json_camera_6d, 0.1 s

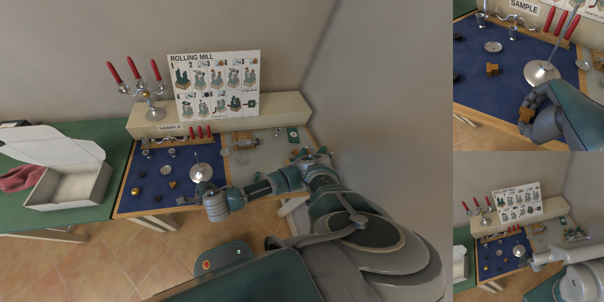R -119 202 642, -36 63 69, -7 -75 66, 22, tips 15 30 124, 24 67 125, 6 67 125, -10 41 58, -21 40 53. Camera 663, 0 -58 -82
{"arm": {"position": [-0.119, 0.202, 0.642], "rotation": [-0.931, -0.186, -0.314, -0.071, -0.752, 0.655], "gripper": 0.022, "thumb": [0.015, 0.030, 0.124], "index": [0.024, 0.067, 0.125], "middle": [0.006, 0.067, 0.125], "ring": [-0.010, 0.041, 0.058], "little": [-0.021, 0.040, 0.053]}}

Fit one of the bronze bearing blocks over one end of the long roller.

{"arm": {"position": [-0.119, 0.199, 0.638], "rotation": [-0.930, -0.173, -0.324, -0.089, -0.750, 0.656], "gripper": 0.007, "thumb": [0.017, 0.046, 0.119], "index": [0.023, 0.058, 0.122], "middle": [0.005, 0.059, 0.121], "ring": [-0.010, 0.041, 0.057], "little": [-0.021, 0.041, 0.052]}}
